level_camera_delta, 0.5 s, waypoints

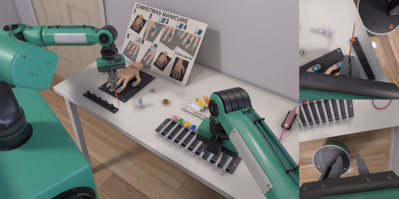R 180 609 432, 0 100 1, 81 0 -59, 36. L -151 693 871, 6 97 -24, -96 -1 -29, 4. Base. Camera 793, 0 67 75, 100 0 0

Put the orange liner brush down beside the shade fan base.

R501500500 L681475535504559500501 B500500500
